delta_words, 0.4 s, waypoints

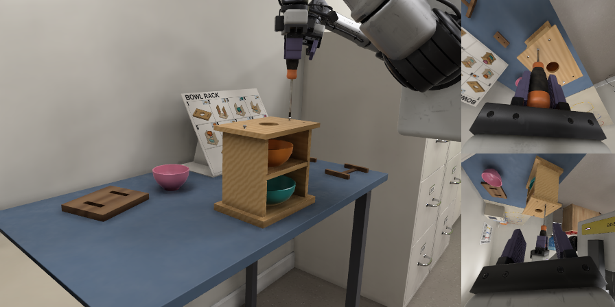R 226 -38 1210, -31 74 -60, 95 21 -23, 50. L 159 -23 986, 0 100 0, -3 0 -100, 29. Base. Camera 368, 0 24 97, 100 -1 0

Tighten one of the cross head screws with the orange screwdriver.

R right 0 tipaway 0 L right 1 down 5 cw 51 close 29 B500500500
